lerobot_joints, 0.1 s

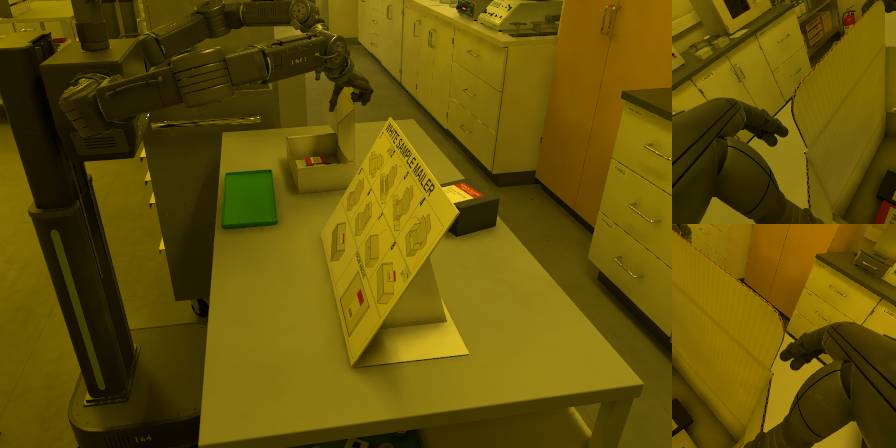R joints 112 38 -107 81 115 -46 22, 622 -95 231, -11 36 -93, 92 39 4, 75, tips 13 -4 104, 20 83 106, 5 83 106, -9 34 56, -18 33 50. L joints 109 44 -103 77 121 -52 4, 623 162 232, -11 -33 -94, -88 47 -6, 75, tips 13 5 104, 20 -83 106, 5 -83 105, -8 -34 56, -18 -33 50. Torso joints 693. Base. Camera 404 -1365 621, 12 86 -49, 99 -15 -2
{"right_j1.pos": 111.9, "right_j2.pos": 37.7, "right_j3.pos": -107.1, "right_j4.pos": 81.2, "right_j5.pos": 114.7, "right_j6.pos": -45.6, "right_j7.pos": 21.9, "right_grip.pos": 93, "right_thumb_x.pos": 12.5, "right_thumb_y.pos": -4.3, "right_thumb_z.pos": 104.4, "right_index_x.pos": 20.0, "right_index_y.pos": 83.3, "right_index_z.pos": 105.6, "right_middle_x.pos": 5.4, "right_middle_y.pos": 83.1, "right_middle_z.pos": 105.5, "right_ring_x.pos": -8.5, "right_ring_y.pos": 33.7, "right_ring_z.pos": 55.7, "right_little_x.pos": -18.3, "right_little_y.pos": 32.6, "right_little_z.pos": 50.2, "left_j1.pos": 109.1, "left_j2.pos": 44.5, "left_j3.pos": -103.1, "left_j4.pos": 77.4, "left_j5.pos": 120.6, "left_j6.pos": -51.7, "left_j7.pos": 4.0, "left_grip.pos": 93, "left_thumb_x.pos": 12.5, "left_thumb_y.pos": 4.7, "left_thumb_z.pos": 104.3, "left_index_x.pos": 20.1, "left_index_y.pos": -83.2, "left_index_z.pos": 105.6, "left_middle_x.pos": 5.2, "left_middle_y.pos": -82.9, "left_middle_z.pos": 105.1, "left_ring_x.pos": -8.4, "left_ring_y.pos": -33.8, "left_ring_z.pos": 55.6, "left_little_x.pos": -18.3, "left_little_y.pos": -32.9, "left_little_z.pos": 49.8, "t1.pos": 693.5, "forward.pos": 0.0, "left.pos": 0.0, "turn_left.pos": 0.0}

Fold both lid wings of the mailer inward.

{"right_j1.pos": 106.9, "right_j2.pos": 33.4, "right_j3.pos": -100.6, "right_j4.pos": 70.3, "right_j5.pos": 121.7, "right_j6.pos": -54.4, "right_j7.pos": 2.6, "right_grip.pos": 92, "right_thumb_x.pos": 12.5, "right_thumb_y.pos": -3.9, "right_thumb_z.pos": 104.2, "right_index_x.pos": 20.0, "right_index_y.pos": 82.4, "right_index_z.pos": 105.5, "right_middle_x.pos": 5.4, "right_middle_y.pos": 82.6, "right_middle_z.pos": 105.5, "right_ring_x.pos": -8.5, "right_ring_y.pos": 33.7, "right_ring_z.pos": 55.7, "right_little_x.pos": -17.9, "right_little_y.pos": 33.1, "right_little_z.pos": 49.9, "left_j1.pos": 105.4, "left_j2.pos": 39.0, "left_j3.pos": -98.1, "left_j4.pos": 66.6, "left_j5.pos": 125.7, "left_j6.pos": -61.1, "left_j7.pos": -12.7, "left_grip.pos": 93, "left_thumb_x.pos": 12.6, "left_thumb_y.pos": 4.0, "left_thumb_z.pos": 104.2, "left_index_x.pos": 20.1, "left_index_y.pos": -82.8, "left_index_z.pos": 105.6, "left_middle_x.pos": 5.2, "left_middle_y.pos": -82.6, "left_middle_z.pos": 105.1, "left_ring_x.pos": -8.5, "left_ring_y.pos": -33.6, "left_ring_z.pos": 54.9, "left_little_x.pos": -18.1, "left_little_y.pos": -32.9, "left_little_z.pos": 49.9, "t1.pos": 693.8, "forward.pos": 0.0, "left.pos": -0.1, "turn_left.pos": 0.0}
